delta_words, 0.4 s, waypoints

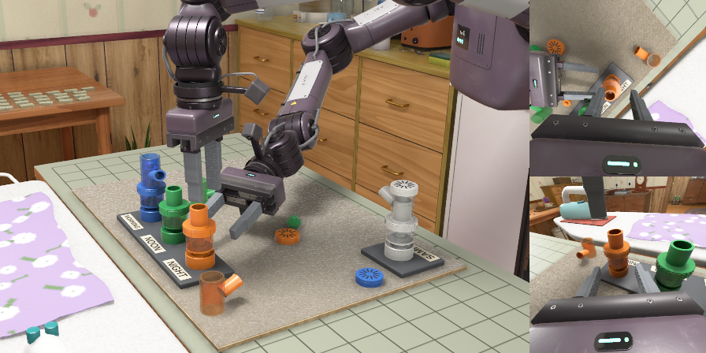R -70 449 988, -49 30 -82, -86 0 51, 58. L -83 360 925, 4 100 -2, -42 0 -91, 42. Base. Camera 1371, 0 35 94, 100 -1 0

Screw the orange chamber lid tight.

R right 0 tipaway 1 tipright 1 L left 9 down 5 away 15 ccw 37 tipleft 2 B500500500
